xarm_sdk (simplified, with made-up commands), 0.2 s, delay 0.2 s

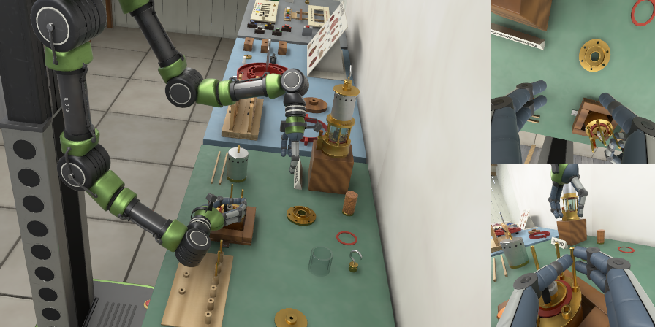R 475 -85 961, 67 74 0, 74 -67 1, 0, tips 0 -9 145, 12 8 146, -12 8 147. L 609 79 1022, 0 0 -100, 19 -98 0, 74, tips 0 46 145, 12 -45 147, -12 -45 146. Base. Camera 532 -1344 1901, -3 84 -54, 99 9 8
right.set_servo_cartesian([475.2, -85.2, 961.1, 105.8, -89.5, 122.0])
right.set_gripper_position(0)
right.move_thumb(0.0, -9.0, 144.7)
right.move_index(11.5, 8.4, 146.0)
right.move_middle(-11.5, 7.9, 146.6)
left.set_servo_cartesian([609.1, 79.3, 1021.8, 179.8, 0.0, 11.1])
left.set_gripper_position(501)
left.move_thumb(0.0, 46.3, 145.5)
left.move_index(11.5, -45.1, 146.7)
left.move_middle(-11.5, -44.9, 146.2)
base.move(0.0, 0.0, 0.0)

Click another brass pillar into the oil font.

right.set_servo_cartesian([474.7, -85.0, 952.2, 122.2, -89.5, 105.6])
right.move_thumb(0.0, 9.9, 134.7)
right.move_index(11.5, -7.2, 139.3)
right.move_middle(-11.5, -8.8, 137.8)
left.set_servo_cartesian([609.4, 79.1, 1021.7, 179.8, 0.0, 11.1])
left.set_gripper_position(505)
left.move_thumb(0.0, 46.8, 145.4)
left.move_index(11.5, -45.2, 146.2)
left.move_middle(-11.5, -45.3, 146.2)
